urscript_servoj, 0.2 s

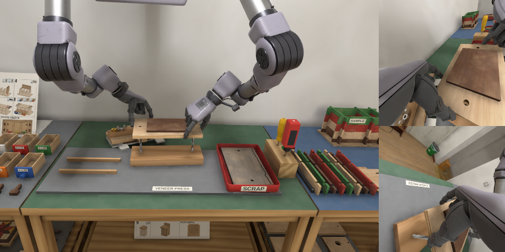R joints -47 21 104 -118 70 27, 67 -167 1006, 29 24 -93, -64 77 -1, 57, tips 15 -4 125, 25 91 126, 5 45 63, -12 43 56, -28 40 51. L joints -38 -3 103 -140 58 125, 156 36 1003, -28 -23 -93, -76 65 7, 55, tips 14 2 125, 24 -91 126, 5 -45 63, -12 -43 56, -28 -41 50. Torso joints 770. Base. Camera -837 -88 1467, 90 -6 -44, -5 -100 5
servoj([-0.8161, 0.3718, 1.8162, -2.0550, 1.2227, 0.4790]) # right
rq_move(103) # right
set_thumb([0.015, -0.004, 0.125]) # right
set_index([0.025, 0.091, 0.126]) # right
set_middle([0.005, 0.045, 0.063]) # right
set_ring([-0.012, 0.043, 0.056]) # right
set_little([-0.028, 0.040, 0.051]) # right
servoj([-0.6583, -0.0575, 1.8053, -2.4420, 1.0173, 2.1897]) # left
rq_move(109) # left
set_thumb([0.014, 0.002, 0.125]) # left
set_index([0.024, -0.091, 0.126]) # left
set_middle([0.005, -0.045, 0.063]) # left
set_ring([-0.012, -0.043, 0.056]) # left
set_little([-0.028, -0.041, 0.050]) # left
set_torso([0.770])
set_base([0.000, 0.000, 0.0000])

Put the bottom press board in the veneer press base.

servoj([-0.8141, 0.3660, 1.8153, -2.0559, 1.2235, 0.4744]) # right
rq_move(143) # right
set_thumb([0.013, 0.009, 0.125]) # right
set_index([0.026, 0.083, 0.126]) # right
set_little([-0.027, 0.040, 0.051]) # right
servoj([-0.6588, -0.0627, 1.8025, -2.4432, 1.0180, 2.1899]) # left
rq_move(149) # left
set_thumb([0.019, -0.010, 0.127]) # left
set_index([0.022, -0.084, 0.127]) # left
set_little([-0.028, -0.040, 0.051]) # left
